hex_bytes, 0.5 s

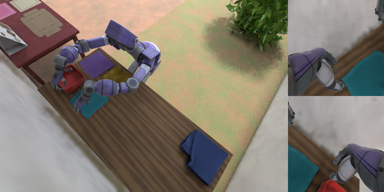R -581 1032 579, 0 100 0, -58 0 -82, 30, tips 16 27 124, 21 70 125, 4 73 125, -13 73 122. L -395 1047 421, 1 100 0, 75 -1 66, 61, tips 15 -11 124, 21 -87 126, 4 -88 125, -12 -87 121. Base. Camera 1196, 5 89 44, 100 -6 0

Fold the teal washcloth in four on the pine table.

98F90CA22815802853A1F7F57FD8038008097FA8007F17FA80080080077771AA1980680F7949C27FF7DC8007FF88C800801893801800885801800800800
